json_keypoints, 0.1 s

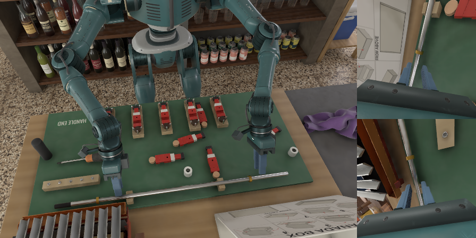R 686 -298 886, 48 -4 -88, -87 8 -48, 26. L 727 161 885, 56 -6 -82, -82 9 -57, 26. Base. Camera 1049 -197 1655, -60 15 -79, 24 97 0
{"right": {"points": [629.2, -292.9, 991.3, 706.3, -300.0, 896.8, 666.4, -296.3, 875.0]}, "left": {"points": [659.2, 167.5, 983.9, 708.1, 162.9, 872.0, 745.9, 158.9, 898.2]}, "base": [0.0, 0.0, 0.000]}

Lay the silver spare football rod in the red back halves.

{"right": {"points": [637.4, -294.1, 976.5, 714.3, -301.3, 881.9, 674.5, -297.6, 860.2]}, "left": {"points": [669.3, 165.8, 970.0, 718.1, 161.2, 858.0, 755.9, 157.2, 884.2]}, "base": [0.1, 0.0, 0.000]}
